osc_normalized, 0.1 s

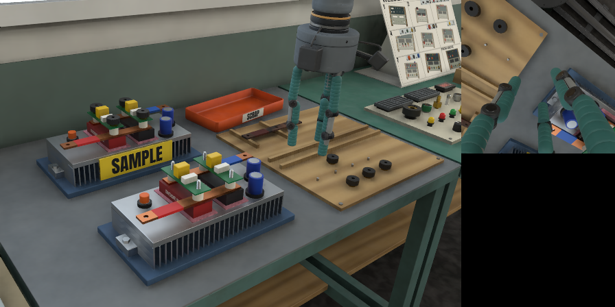R 195 -382 125, 1 0 -100, 21 98 0, 53. Camera 829 139 494, -58 -68 -45, -78 63 6

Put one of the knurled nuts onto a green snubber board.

[-0.132, 0.021, -0.039, -0.001, 0.005, 0.043, 0.18]
